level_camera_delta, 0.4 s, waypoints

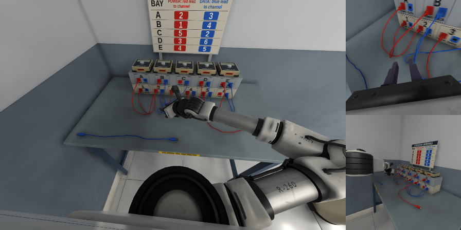R -46 446 428, -57 59 57, 71 -1 71, 28. Base. Head 5 50. Camera 544, 0 76 64, 100 0 0

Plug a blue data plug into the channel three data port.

R355515463500462500500 B500500500
